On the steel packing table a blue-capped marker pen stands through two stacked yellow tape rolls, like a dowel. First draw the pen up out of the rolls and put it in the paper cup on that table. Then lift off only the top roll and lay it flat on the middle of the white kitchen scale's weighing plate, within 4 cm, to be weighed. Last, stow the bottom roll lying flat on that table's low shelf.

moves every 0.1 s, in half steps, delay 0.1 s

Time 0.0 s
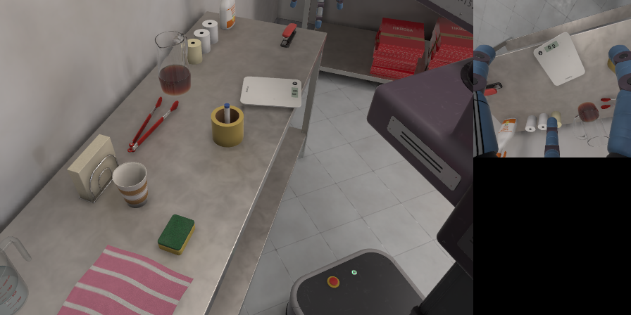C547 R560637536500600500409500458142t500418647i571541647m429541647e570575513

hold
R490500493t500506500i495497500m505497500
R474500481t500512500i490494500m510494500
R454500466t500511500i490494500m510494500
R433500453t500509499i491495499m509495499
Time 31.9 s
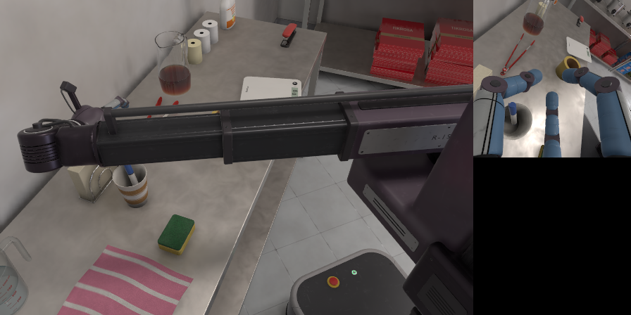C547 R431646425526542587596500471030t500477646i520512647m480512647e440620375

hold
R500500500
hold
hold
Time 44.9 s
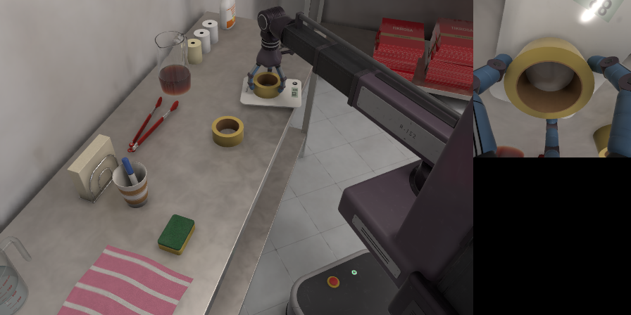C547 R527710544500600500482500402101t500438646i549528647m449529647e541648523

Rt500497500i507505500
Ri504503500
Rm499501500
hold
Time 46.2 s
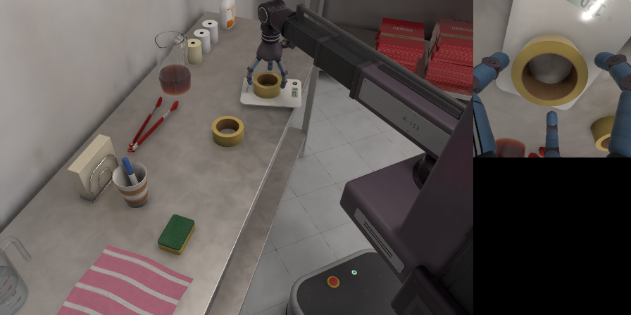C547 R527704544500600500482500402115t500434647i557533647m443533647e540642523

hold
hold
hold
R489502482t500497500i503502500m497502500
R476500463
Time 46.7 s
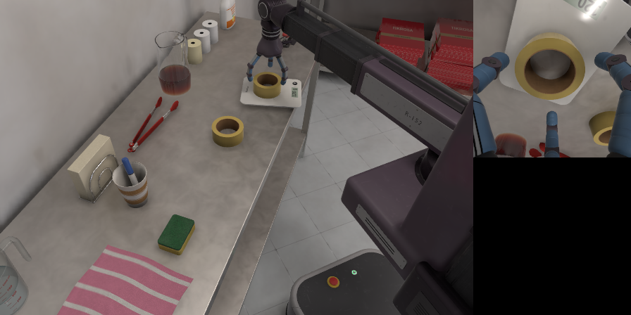C547 R527700544500600500482500402115t500434647i557533647m443533647e540639523

R462500435
R451500417
R441500401
R433500393
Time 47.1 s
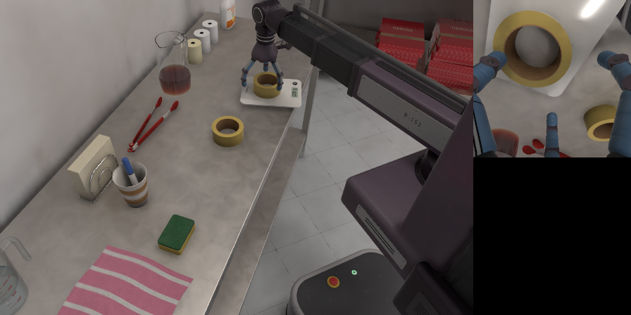C547 R521700535500600500482500402121t500432647i559534647m441534647e536639514

R431500388
R431500388
R433500388
R433500388
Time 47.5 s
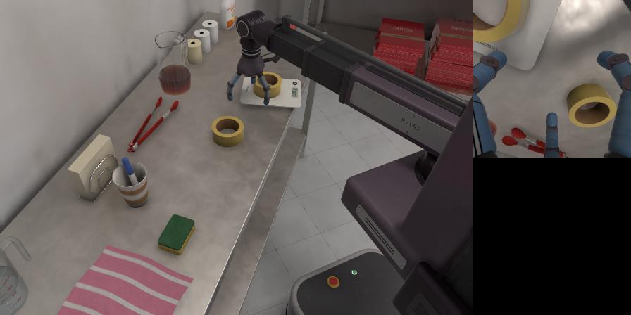C547 R509700515500600501482501402121t500431647i559534647m440534647e526639497

R435500393
R441500401
R452500420
R463500438
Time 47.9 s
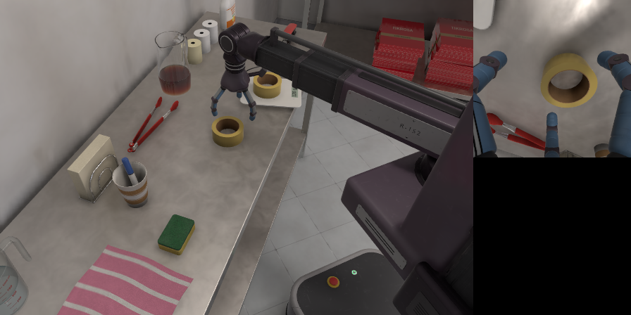C547 R497700496500600501482501402121t500431647i559534647m440534647e517639480

R478500464
hold
hold
hold
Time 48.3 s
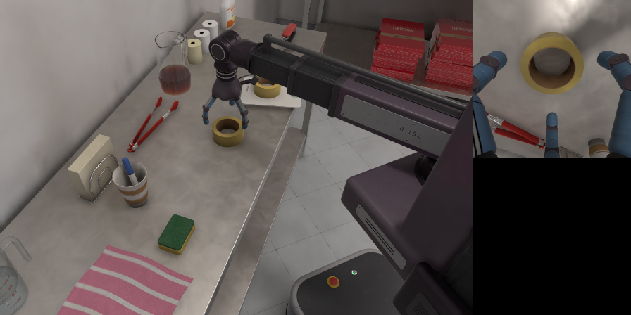C547 R492700487500600500482500402121t500431647i559534647m440534647e513639473

hold
R500510500e501510503
R500526500e501526503
R500544500e500542500
R500554500e500552500
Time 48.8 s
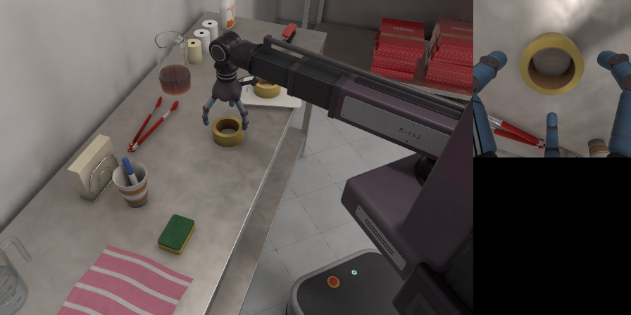C547 R492702487500600500482500402121t500431647i559534647m440534647e513640473

R500552500e500552500
R500538500e500538500
hold
hold
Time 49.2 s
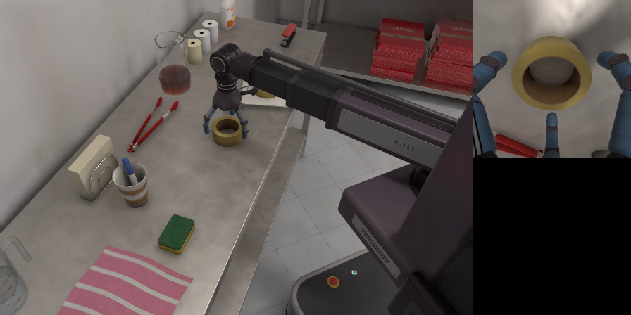C547 R492711487500600500482500402121t500431647i559534647m440534647e513649473

hold
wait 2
Rt500506500i497498500m503498500
Rt500507500i496498500m504498500
Rm504498500
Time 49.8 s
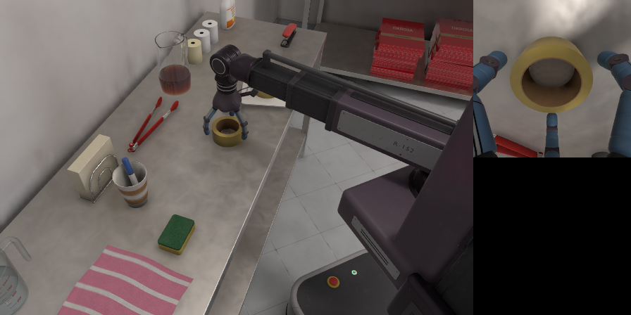C547 R492711487500600500482500402119t500433647i559534647m441534647e513650473

Rt500502500i496498500m504498500
Ri496498500m504498500
Ri496498500m504498500
Rt500502500i496498500m504498500
Rt500503500i496497500m504497500
Rt500503500i496497500m504497500
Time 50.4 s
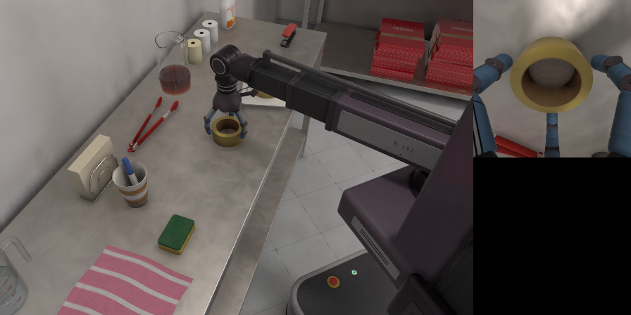C547 R492711487500600500482500402105t500438647i552530647m448530647e513650473

Rt500503500i496497500m500499500
Rt500503500i500500499m499501500
Rt500504500i493496500m508496500
Rt500513500i481489499m520489499
Rt500522498i470483495m530483495
Rt500524498i469483494m530483494
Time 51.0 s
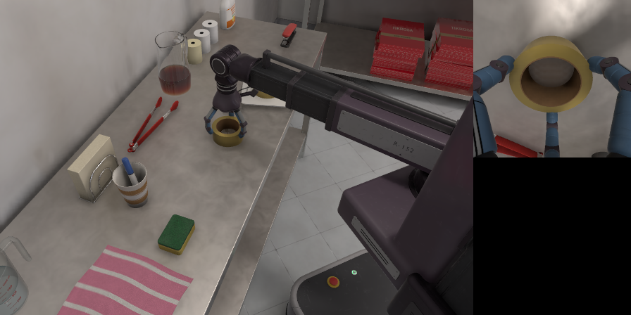C547 R492711487500600500482500402096t500442647i548527647m452528647e513650473

Ri470483494
hold
Ri471483494
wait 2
R500498500
R500488500e501488503
R500470500e501470503
R502454501e501456503
R502444501e501448503
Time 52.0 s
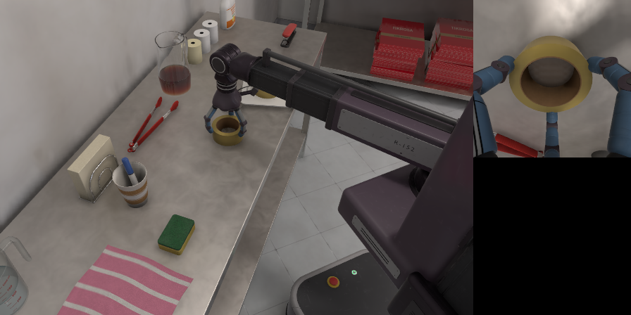C547 R492710487500600500482500402095t500442647i548527647m452527647e513648473

R500450500e499450502
R500464500e499464502
hold
Ri471482494m529483494
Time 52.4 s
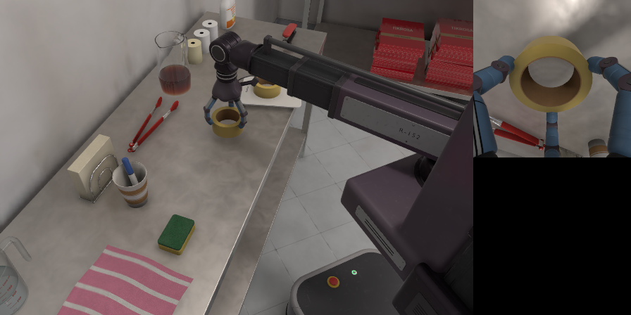C547 R492701487500600500482500402095t500442647i548527647m452527647e513639473

hold
hold
hold
R520500504
R542500507
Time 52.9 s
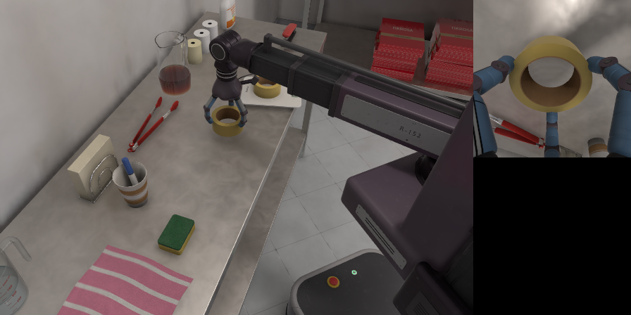C547 R493700487500600500482500402095t500442647i548527647m452527647e513639473

R574500511
R594500513
R613500515
R620500517
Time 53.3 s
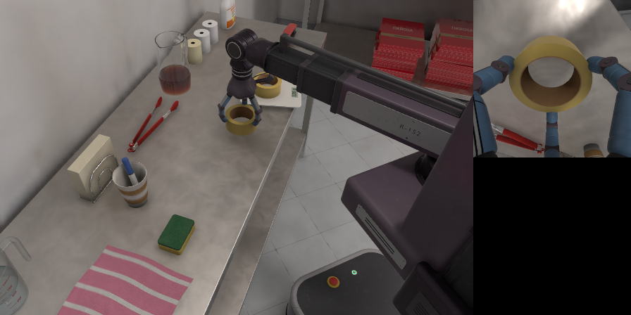C547 R506700489500600500482500402095t500442647i548527647m452527647e523639473

R627500517
R627500517i471482494m528482494
R629500518
R626500519
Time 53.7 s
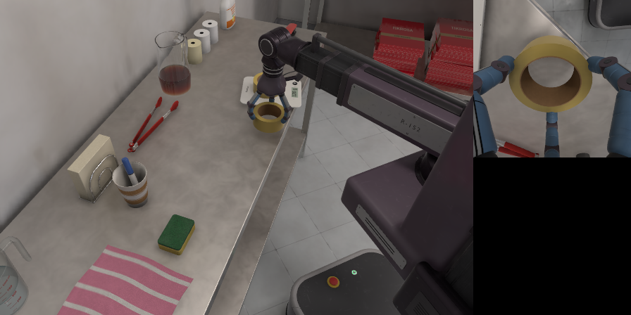C547 R529700492500600500482500402095t500442647i548527647m452527647e544639474

R626500519
R626500519
R627500517
R627500517
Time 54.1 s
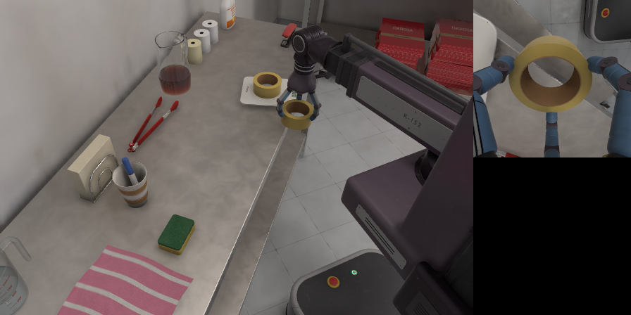C547 R552700496500600500482500402095t500442647i548527647m452527647e564639475

R620500517
R610500516
R590500514
R570500510
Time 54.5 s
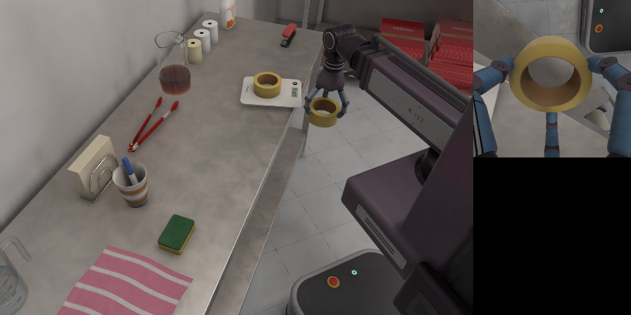C547 R573700499499600500482500402095t500442647i548527647m452527646e582639476

R540500506
R518500502
Ri472481494
hold
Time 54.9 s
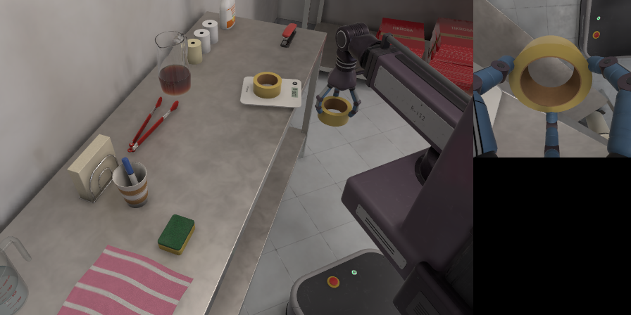C547 R580700500500600500482500402095t500442647i548527647m452527646e589639477

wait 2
R500502500
R500508500e499510502
R500518500e499518502
R499526502e499528502
R500534500e499534502
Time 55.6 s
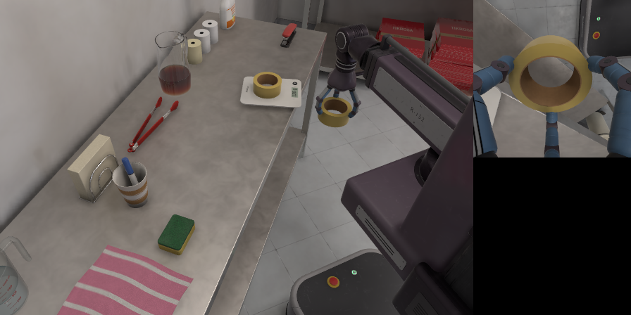C547 R580702500500600500482500402095t500442647i548526647m452527646e589640477

R500540500e500542500
R500548500m527481495e500546500
R500554500e499550502
R500562500e500554500
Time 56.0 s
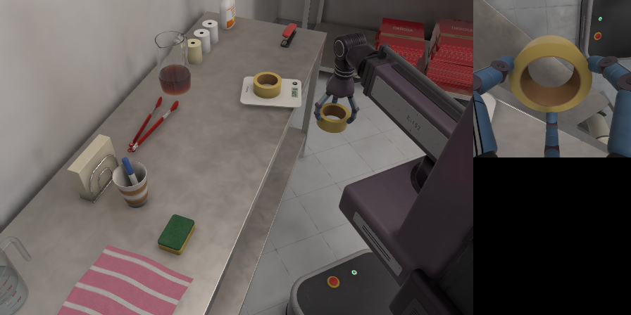C547 R580708500500600500482500402095t500442647i548526647m452527646e589647477

R500566500e500554500
R500564500e500554500
R500564500e500554500
R500566500e500554500
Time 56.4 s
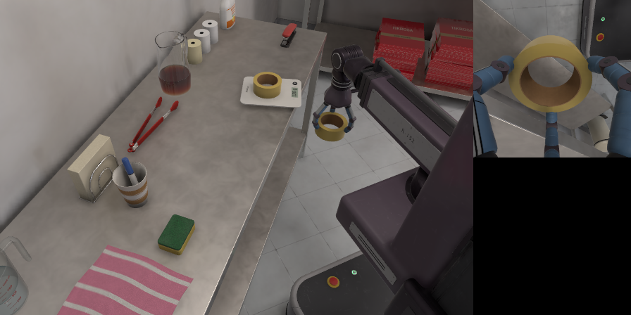C547 R580717500500600500482500402095t500442647i548526647m452527646e589657477

R500564500e500554500
R500566500e500554500
R500566500e500554500
R500566500e500554500
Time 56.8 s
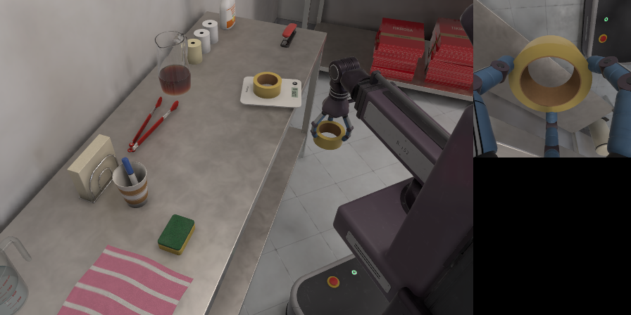C547 R580728500500600500482500402095t500442647i548526647m452527646e589667477

R500566500e500554500
R500566500e500554500
R500566500e500554500
R500568500e500554500
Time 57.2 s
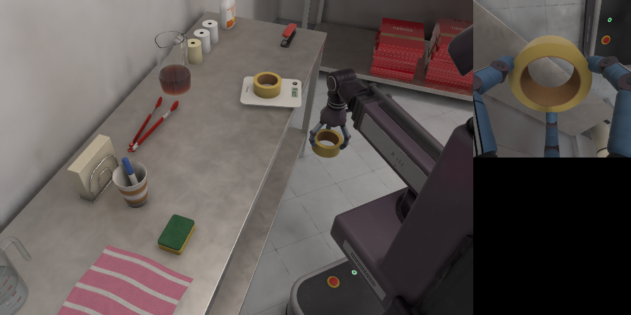C547 R580738500500600500482500402095t500442647i548526647m452527646e589677477

R500564500e500554500
R500566500e500554500
R500566500e500554500
R500568500e500554500
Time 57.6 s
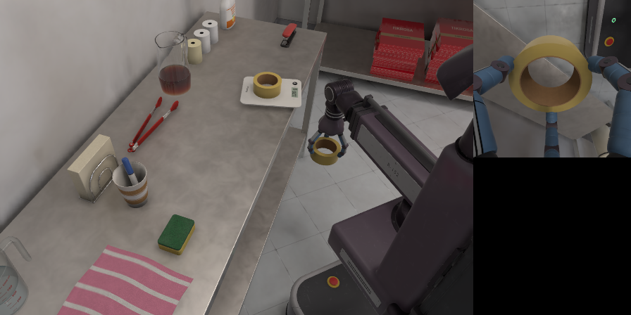C547 R580748500500600500482500402095t500442647i548526647m452527646e589687477

R500568500e500554500
R500564500e500554500
R500564500e500554500
R500564500e500554500
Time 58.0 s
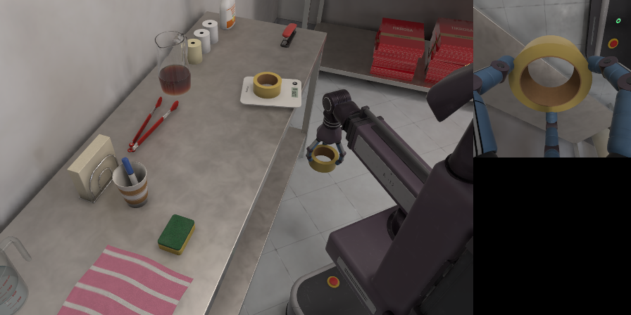C547 R580758500500600500482500402095t500442647i548526647m452527646e589697477

R500568500e500554500
R500566500e500554500
R500564500e500554500
R500566500e500554500
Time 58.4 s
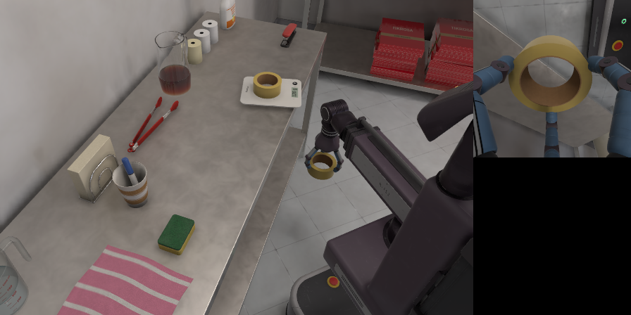C547 R580768500500600500482500402095t500442647i548526647m452527646e589707477

R500566500e500554500
R500564500e500554500
R500566500e500554500
R500566500e500554500
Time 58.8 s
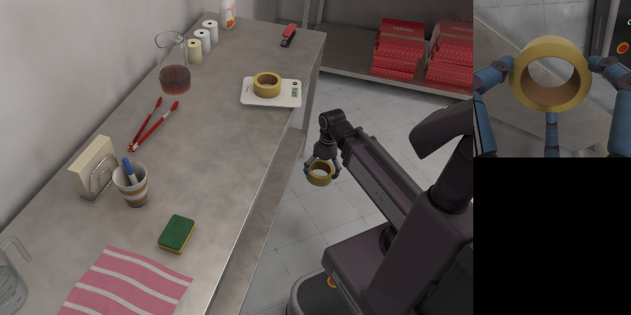C547 R580778500500600500482500402095t500442647i548526647m452527646e589717477

R500566500e500554500
R500564500e500554500
R500562500e500554500
R500558500t501524498i472481494m526481495e500554500
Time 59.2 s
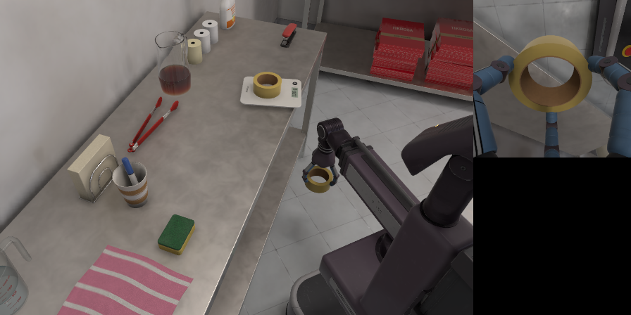C547 R580787500500600500482500402095t500442647i548526647m452527646e589727477

R500552500e500552500
R500542500e499542502
R500528500e499530502
R500518500e501518503
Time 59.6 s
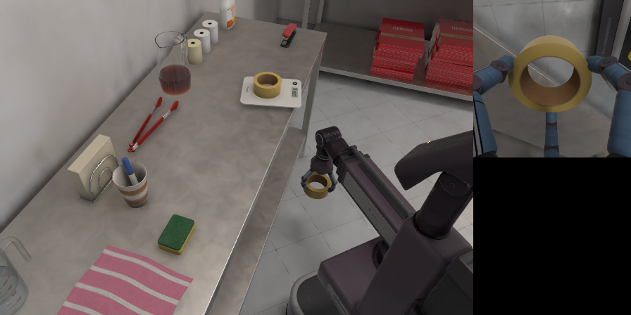C547 R580798500500600500482500402095t500442647i548526647m452526646e589736477

hold
hold
hold
hold
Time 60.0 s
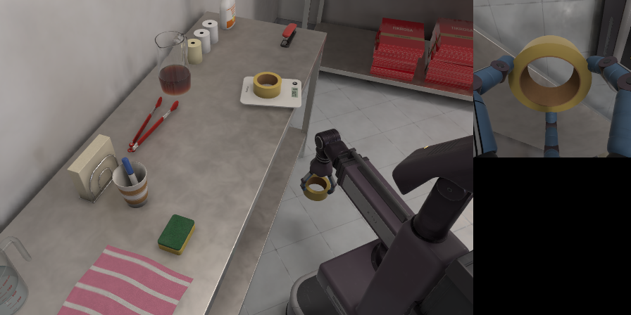C547 R580800500500600500482500402095t500442647i548526647m452526646e589739477

R500504500
R500512500e500512500
R500522500e500524500
R500534500e499534502
R500546500e499544502
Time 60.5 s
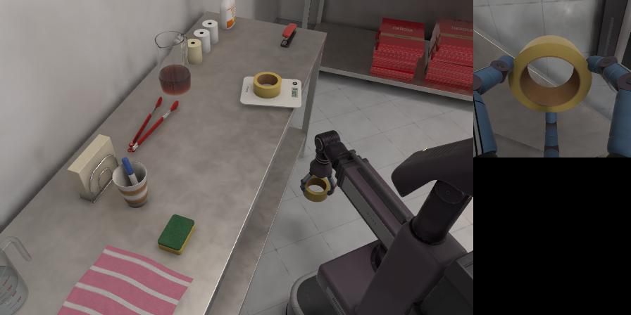C547 R580803500500600500482500402095t500442647i548526647m452526646e589740477

R500556500e499552502
R500566500e499554502
R500566500t501524498i472480494m526483496e499554502
R500566500e499554502
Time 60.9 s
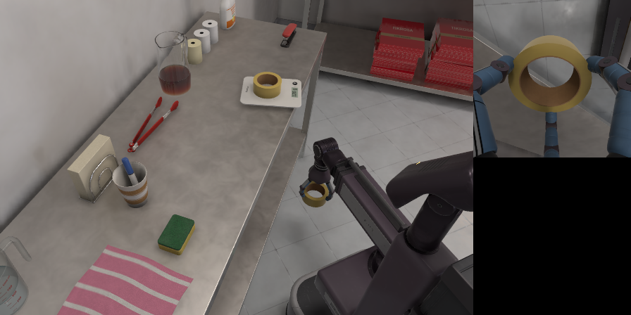C547 R580812500500600500482500402095t500442647i548526647m452526646e589749477

R500566500e499554502
R500564500e499554502
R500568500e499554502
R500566500e499554502
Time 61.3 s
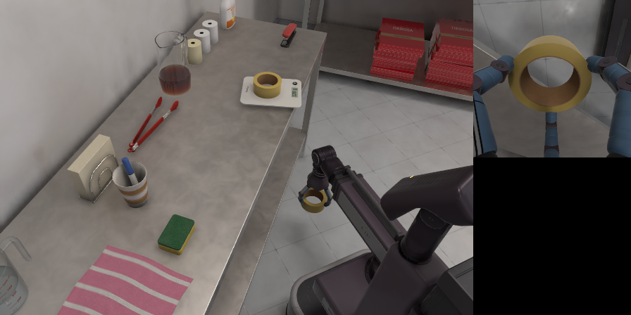C547 R580821500500600500482500402095t500442647i547526647m452526647e589759477

R500566500e499554502
R500566500e499554502
R500566500e499554502
R500564500e499554502
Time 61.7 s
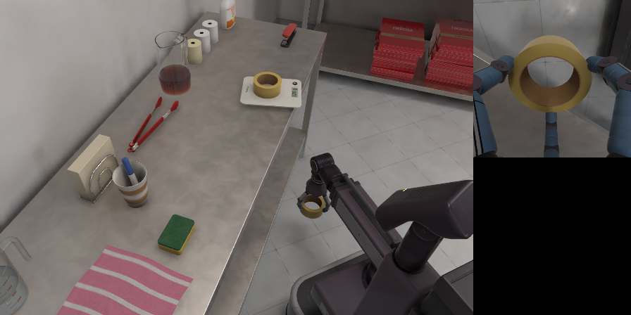C547 R580832500500600500482500402095t500442647i547526647m452526647e589769477

R500566500e499554502
R500566500e499554502
R500566500e501554503
R500566500e501554503
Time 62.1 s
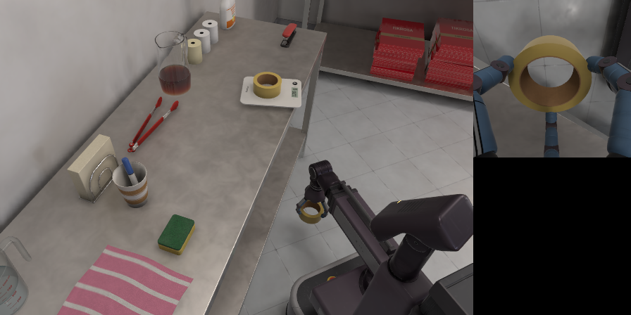C547 R580842500500600500482500402095t500442647i547526647m452526647e589779477

R500564500e499554502
R500558500e499554502
R500548500e499550502
R500534500e499534502
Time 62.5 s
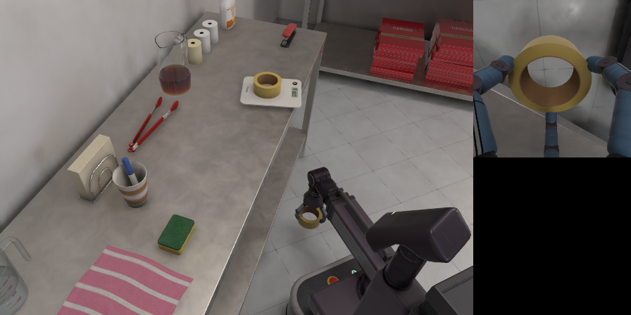C547 R580852500500600500482500402095t500442647i547526647m452526647e589789477

Re499518502
hold
hold
R482500503
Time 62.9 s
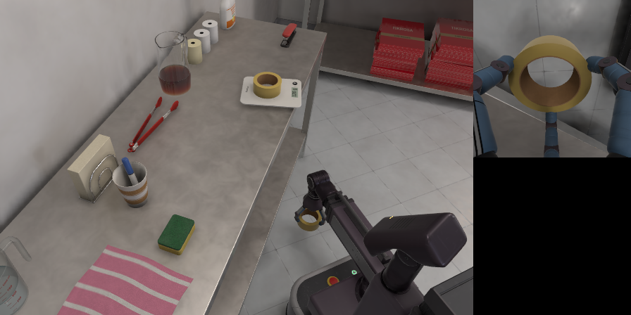C547 R580855500500600500482500402095t500442647i547526647m452526647e589794477

R460500506
R434500510
R414500512
R399500514
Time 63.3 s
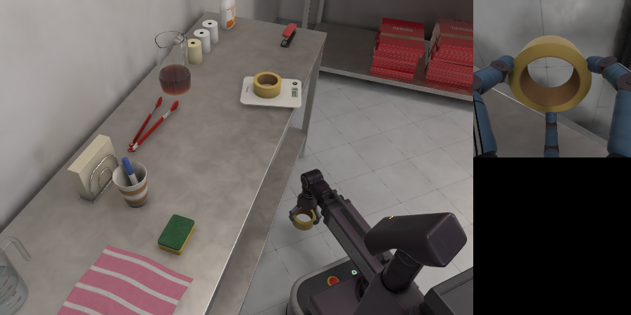C547 R572855501500600500482500402095t500442647i548526647m452526647e584793478

R388500515
R384500515
R384500515
R384500515t501524498i472479494m525484496
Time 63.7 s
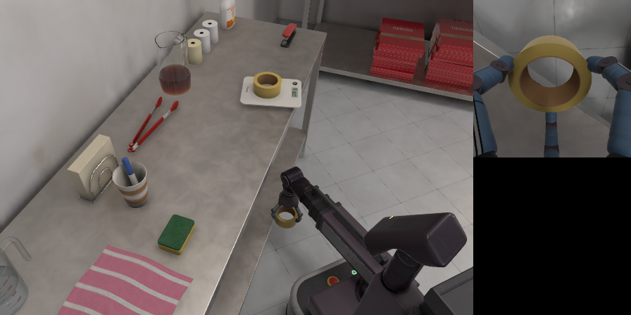C547 R552855504501600500482500402095t500442647i548526647m452526647e568793482

R384500515
R384500515
R386500514
R391500513
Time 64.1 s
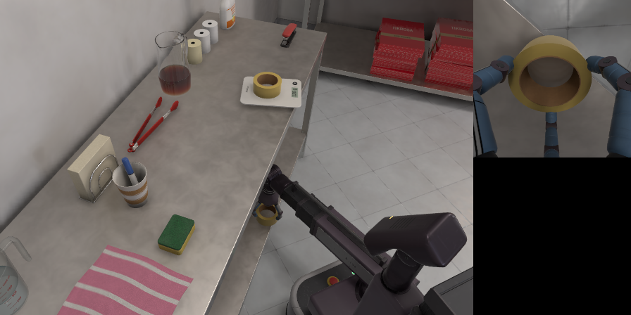C547 R531855507501600500482500402095t500442647i548526647m452526647e549793487

R399500514
R417500511
R436500509
R463500505
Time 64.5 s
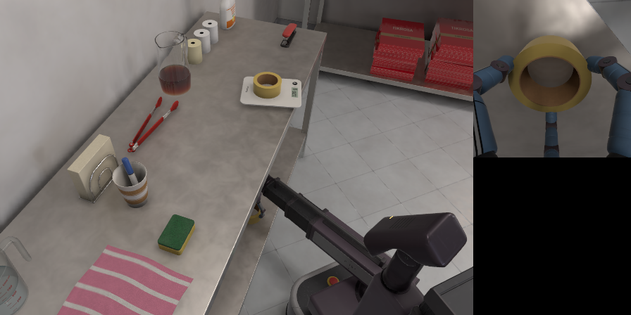C547 R515855509501600500482500402095t500442647i548526647m452526647e532793490

hold
hold
hold
hold
R500510500e502510501
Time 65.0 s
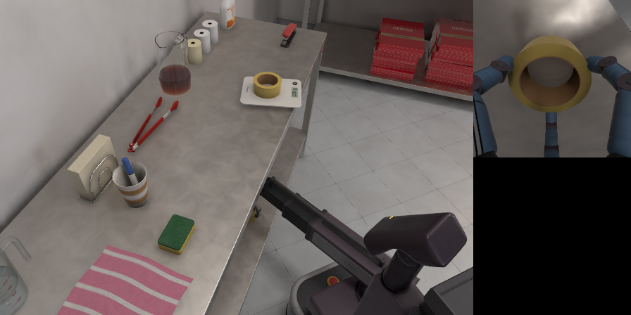C547 R511855509500600500482500402095t500442647i548526647m452526647e528793491

R500524500e502524501
R500534500e500534500
R500530500e500530500
hold
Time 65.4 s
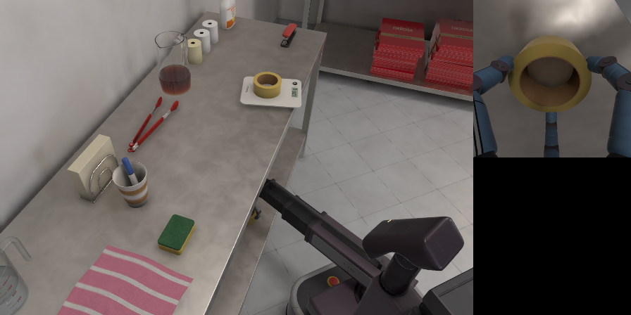C547 R511859509500600500482500402095t500442647i548526647m452526647e528797491

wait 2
Rt501520498i476482495m521486497
Rt500509500i490492500m509494500
Rt500499500i500501500m499500500
Ri501501500m499501500
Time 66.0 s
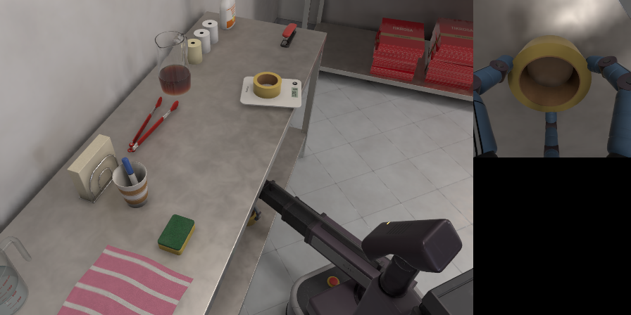C547 R511860509500600500482500402097t500440647i548526647m451527647e528799491

Rt500499500i501501500m499501500
Rt500499500i502500500m499501500
Rt500496500i504502500m496502500
Rt500492500i508505500m493505500
Rt500495500
